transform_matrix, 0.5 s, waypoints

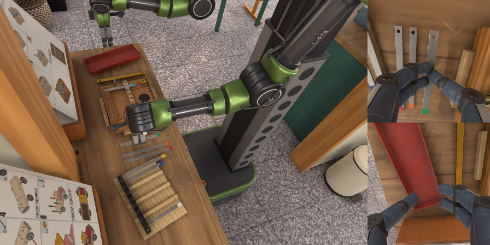R 527 -344 147, -1 0 -100, -1 100 0, 28, tips 0 -23 145, 12 22 147, -12 22 147. L 520 95 46, 0 -1 -100, 1 -100 1, 0, tips 0 7 145, 12 -5 147, -12 -6 146. Base. Camera 618 556 808, -30 -51 -81, -92 36 12
right matrix: -1.000 -0.011 -0.007 0.527 -0.011 1.000 -0.001 -0.344 0.007 -0.001 -1.000 0.147; gripper: 0.028; thumb: 0.000 -0.023 0.145; index: 0.012 0.022 0.147; middle: -0.012 0.022 0.147
left matrix: 1.000 0.010 -0.004 0.520 0.010 -1.000 -0.007 0.095 -0.004 0.007 -1.000 0.046; gripper: 0.000; thumb: 0.000 0.007 0.145; index: 0.012 -0.005 0.147; middle: -0.012 -0.006 0.146
base: 0.000 0.000 0.000

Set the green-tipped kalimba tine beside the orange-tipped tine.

right matrix: -1.000 -0.011 -0.007 0.527 -0.011 1.000 -0.001 -0.344 0.007 0.000 -1.000 0.146; gripper: 0.029; middle: -0.012 0.023 0.146
left matrix: 1.000 0.010 -0.001 0.520 0.010 -1.000 -0.002 0.105 -0.001 0.002 -1.000 0.019; thumb: 0.000 -0.002 0.141; index: 0.012 0.002 0.144; middle: -0.012 0.001 0.143
